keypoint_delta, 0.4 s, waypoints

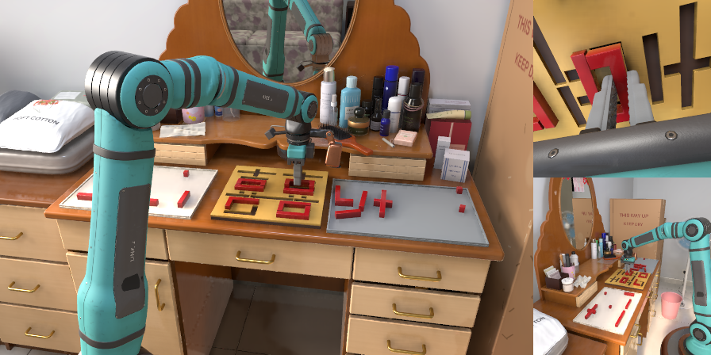R 79 652 1189, 0 100 0, 18 0 98, 13. Camera 696, -1 48 88, 100 2 0

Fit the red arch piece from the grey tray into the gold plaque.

R500514500502499512497499487
